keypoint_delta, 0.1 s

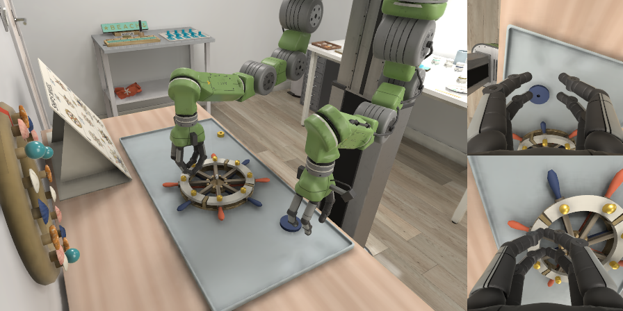R -117 558 805, 0 100 -1, 87 0 50, 0, tips 18 -7 148, 18 4 146, -18 6 146, -18 -5 146. L 198 557 592, 0 100 0, -71 0 -70, 42, tips 19 29 147, 18 -29 147, -18 -29 147, -18 29 147. Base. Camera 630, 1 54 84, 100 -3 0

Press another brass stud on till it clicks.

R509501534500501500500501500t500513493i500484492m500486493r500515492 L500500500497500498504500504t500500500i500500500m500500500r500500500 B500500500
